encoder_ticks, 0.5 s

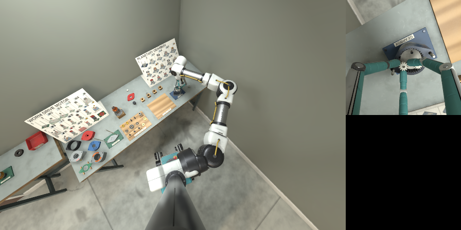R joints 100 44 -102 87 94 -84 -12, 666 -292 92, -1 -3 -100, 59 81 -3, 16, tips 0 -14 200, 13 7 199, -12 7 199. Torso joints 314. Base. Camera 86 -27 1013, 34 -12 -93, -33 -94 0
3186,2545,886,3037,3117,1093,1916,16,0,-14,200,13,7,199,-12,7,199,314,0,0,2048

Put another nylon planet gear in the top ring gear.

3179,2539,887,3022,3124,1090,1910,1,0,-11,199,11,5,199,-10,5,199,314,0,0,2048
